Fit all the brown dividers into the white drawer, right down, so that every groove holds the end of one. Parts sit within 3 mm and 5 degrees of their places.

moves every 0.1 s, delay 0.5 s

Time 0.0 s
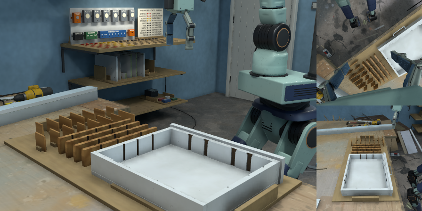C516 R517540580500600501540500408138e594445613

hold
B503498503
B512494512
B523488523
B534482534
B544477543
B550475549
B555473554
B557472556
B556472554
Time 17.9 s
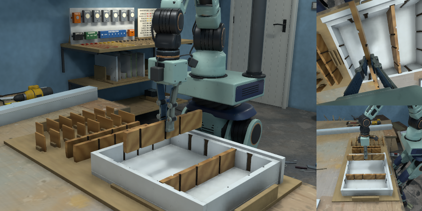C516 R508585501499600501571501430012e532459564

hold
R500500500
hold
hold
hold
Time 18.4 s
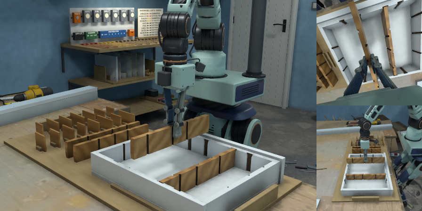C516 R510587499500600500571500430012e533460562

R500506500
R500513501
R500515501
R500511500
R500508500
R500507500
R500507500
R500508500
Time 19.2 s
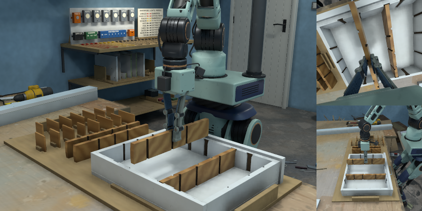C516 R510592499500600500571500430012e532462560

R500510500
R500513500
R500515500
R500516500
R500514500
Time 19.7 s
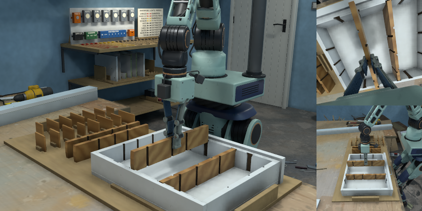C516 R510596499499600500571500430012e531464557

R500512500
R500509500
R500506500
R500504500
R500503500
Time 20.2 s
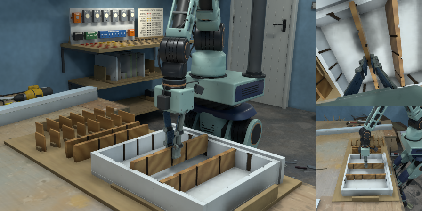C516 R510604499500600500571500430012e530468553

hold
hold
R500500500
hold
hold
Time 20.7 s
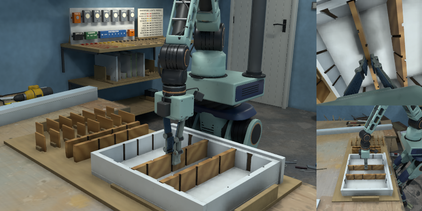C516 R510607499499600500571500430012e529469551

hold
R500500500500500500517
hold
hold
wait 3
R500497500
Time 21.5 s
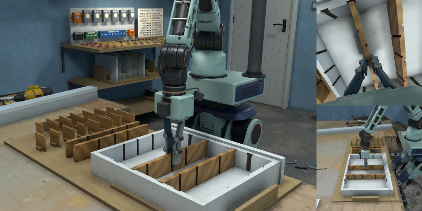C516 R510607499499600500571500430015e529469551

R500490500
R499481502
R496472505
R489470511
R477479522
R468491532
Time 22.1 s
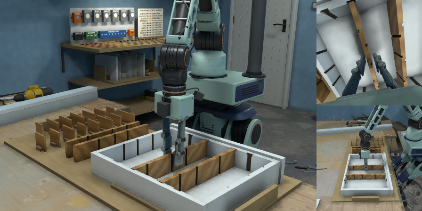C516 R510606499500600500571500430029e530468553

R460497539
R456499544
R454500547
R454500546
R455501545501500501500
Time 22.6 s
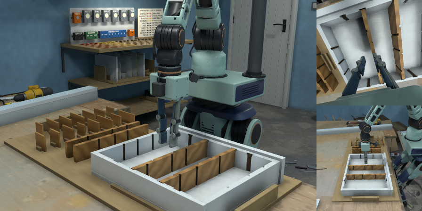C516 R502594507499600500571500430029e527460563

R458503542
R464508537
R472511529
R483512517
R491510509
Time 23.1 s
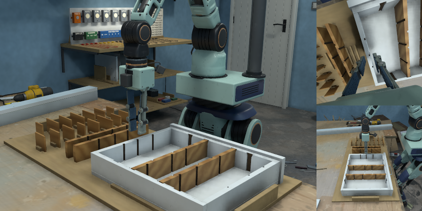C516 R478594531500600500571500430029e516458575

R497507503
hold
R500501500
hold
hold
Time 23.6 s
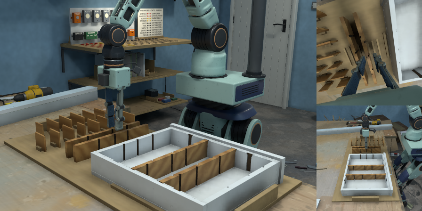C516 R463598546500600500571500430029e508460578

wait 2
R500506500
R501513500501500500500
R501518500
R500520499
R500516500
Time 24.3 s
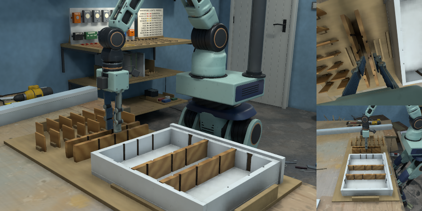C516 R463600547499600501571501430029e507461577

R500511500
R500507500
R500503500500500500470
R500501500
R500500500
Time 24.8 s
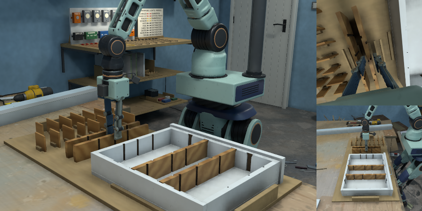C516 R463608546499600502571502430029e503465573

hold
hold
hold
R500498500
R500490500
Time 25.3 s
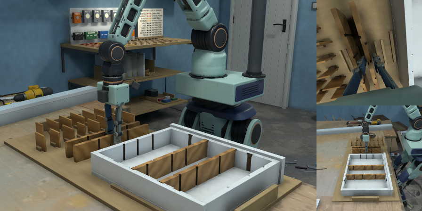C516 R463610547499600502571502430013e502466572

R500479500
R500465500
R501457499500498500500
R503456497500492500500
R506461494500484500500
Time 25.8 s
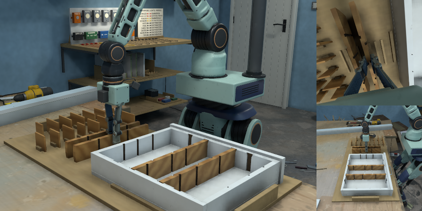C516 R463610547499600502571502430012e503465573

R510475490500474499500
R513488486501466500500
R515495484501461500500
R516498483500459500500
R516500483500459500500
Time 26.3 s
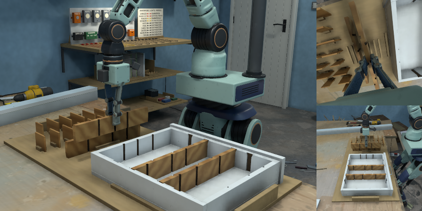C516 R464590546499600501577502436012e514455582

R517500483500459500500
R517500483500458500500
R517499484500458499500
R517499483500458499500
R517499483500458500500
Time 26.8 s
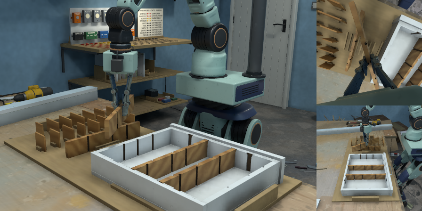C516 R471584538498600501600502499012e515454584

R516500484500459500500
R516500484500458500500
R517500483500457499500
R517500483500459499500
R516499483500459499500
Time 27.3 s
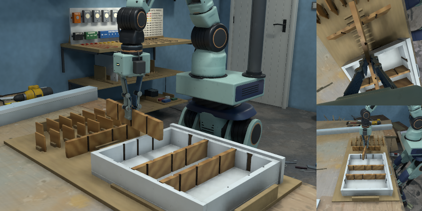C516 R481584528498600501570501572012e514455583

R516499484500459500500
R516499484500460500500
R515500485500463499500
R512502488500470499500
R509504491500477499500
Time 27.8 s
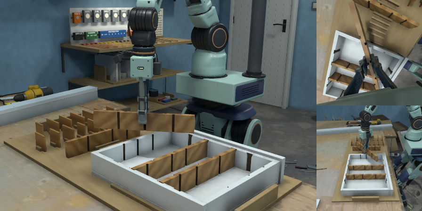C516 R490585519499600501497499600012e511457582

R506505495500487500500
R502505498500495500500
R501504500500498500500
hold
R500500500
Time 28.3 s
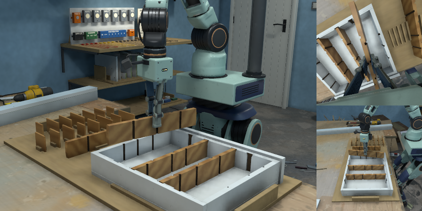C516 R497585512500600501439499579012e507460579

hold
hold
R500500500
hold
hold
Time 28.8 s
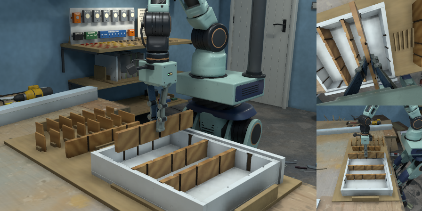C516 R498587511500600501429499570012e506461578

hold
R499506500499500500500
R499513500
R499514500499500500500
R500511500
R500508500
R500507500
R500507500
R500509500
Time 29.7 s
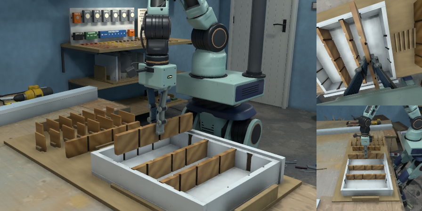C516 R498591511500600500429500570012e504463576

R500511500
R500513500
R500514500
R501516500
R500514500
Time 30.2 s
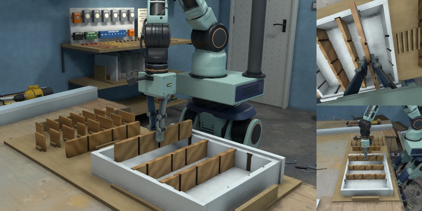C516 R498595511500600500429500570012e503465574

R500511500
R500509500
R500506500
R500504500
R500502500
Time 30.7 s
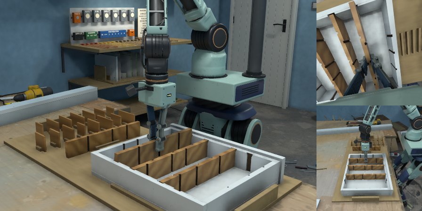C516 R498604511500600500429500570012e501469569

R500502500
hold
hold
R500500500
hold
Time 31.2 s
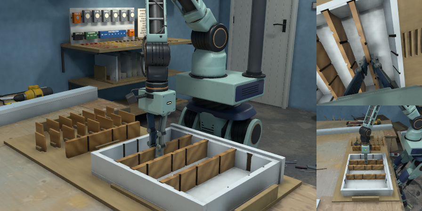C516 R498608511500600500429500570012e500471568

hold
hold
R500500500500500500517
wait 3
R500497500
R500490500
R499482502
R497473504
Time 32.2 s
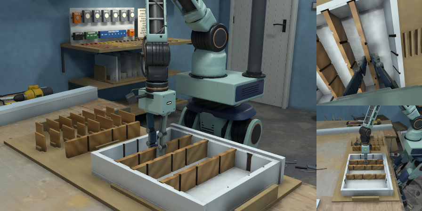C516 R498608511499600500429500570029e500471568

R491471509
R480478520
R470489531
R463497538
R458499542
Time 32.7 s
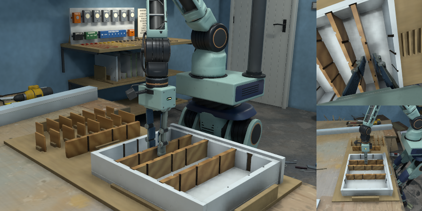C516 R498602511499600500429500570029e502467572

R456500544501500500500
R456501544
R457502544
R461504541
R467508533e484508523
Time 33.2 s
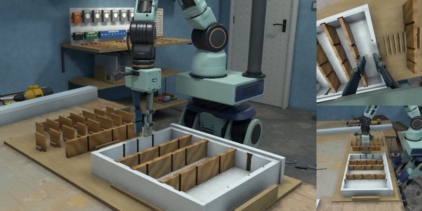C516 R486594523499600499429500570029e500462585

R475511524e482512521
R484511516e485511514
R493509507e491507506
R498506502e495504501
Re499502499
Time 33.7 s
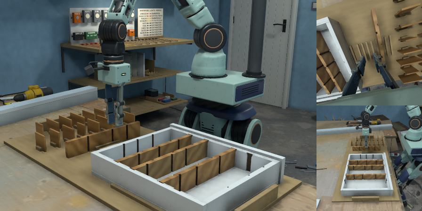C516 R461595549500600500429500570029e491463603

R500501500
hold
hold
hold
hold
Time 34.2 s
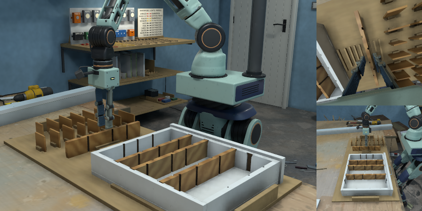C516 R455600555500600500429500570029e486467607

R501506500501500500500
R501513499
R500518499
R500519500
R500516500
R500512500
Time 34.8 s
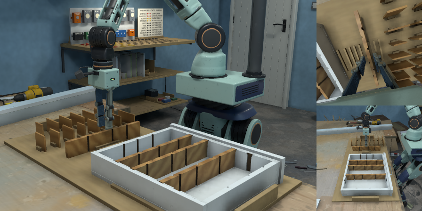C516 R455601555500600501429499570029e486468606

R500507500
R500503500500500500470
hold
R500500500
hold
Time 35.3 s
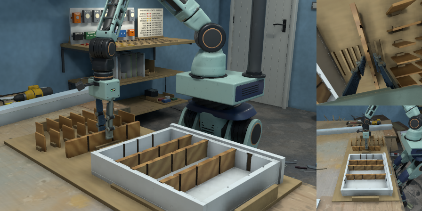C516 R455610554500600501429499570029e482472603

hold
hold
R500498500
R500490500
R500479500
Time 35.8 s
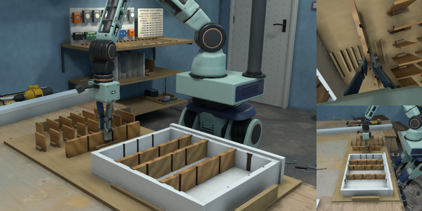C516 R455611554500600501429499570012e481473603

R500466500
R502456499500501500500
R507456493500507500500
R514462486500515500500
R523475476501525499500
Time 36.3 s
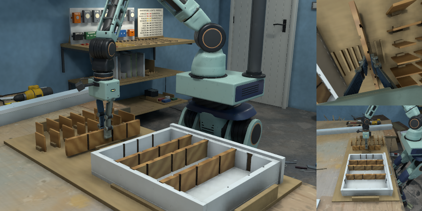C516 R455606554500600501429499570012e483470604

R531486468501534499500
R535495464501538500500
R538499462500540500500
R539500461500542500500
R538500461500542500500
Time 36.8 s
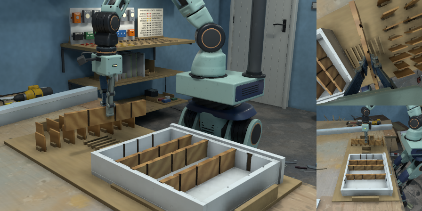C516 R461586548500600501447499585012e496459604

R538499461500543500500
R539499461500543500500
R539499461500542500500
R537500462500541500500
R539500461499543500500
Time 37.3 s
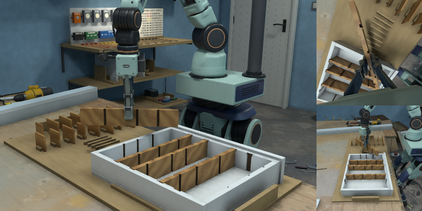C516 R481585528500600502519498598012e506457588

R539500461499543501500
R538499462500542501500
R538499462500542500500
R537499462499542500500
R538500462499542501500
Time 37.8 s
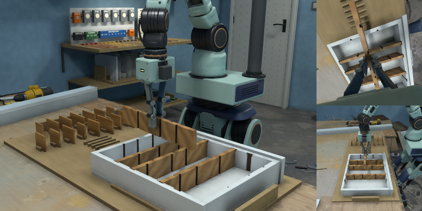C516 R500585509501600502580498561012e513459575

R536500463500540501500
R535500465500538501500
R528501472499531501500
R522502479499524500500
R513504487499515500500
